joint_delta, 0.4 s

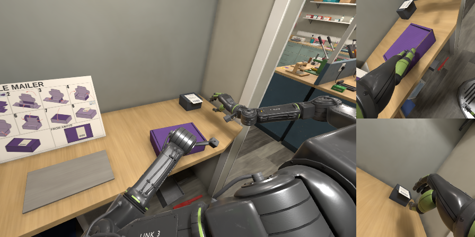R joints 73 40 -99 98 -22 -56 108, 643 -129 1005, 74 9 -67, 66 8 74, 37, tips 15 21 124, 21 72 125, 4 73 125, -13 74 122, -28 76 109. L joints 27 50 -40 130 42 -81 40, 388 168 924, -11 -4 -99, -94 32 9, 30, tips 55 -104 74, 27 -143 97, 4 -154 101, -17 -146 97, -39 -123 85. Torso joints 471. Base. Camera 8 404 1454, 73 -37 -58, -39 -91 10

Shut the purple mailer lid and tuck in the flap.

R460398520231392629619498t500501500i500499500m500500500r500500500l500498500 L508492493482519483494485t500500500i500500500m499513512r500500500l500500500 B500500500
